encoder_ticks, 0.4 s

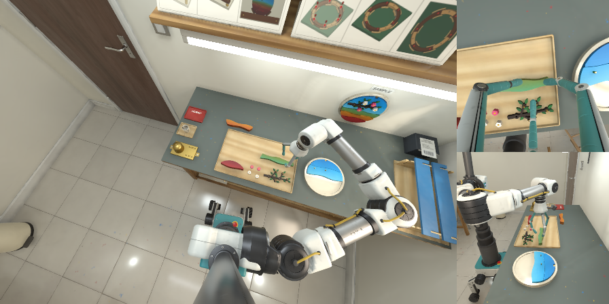R joints 103 64 -92 107 -88 92 -2, 499 -270 70, 1 -1 -100, -71 -71 0, 54, tips 0 -33 200, 29 17 199, -28 17 199. Torso joints 247. Base. Camera 149 1 944, 35 7 -93, 18 -98 -1
3222,2772,998,3266,1048,3091,2030,54,0,-33,200,29,17,199,-28,17,199,247,0,0,2048

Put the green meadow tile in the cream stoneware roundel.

3192,2701,996,3255,1037,3070,1963,54,0,-33,200,29,17,199,-29,17,199,247,0,0,2048
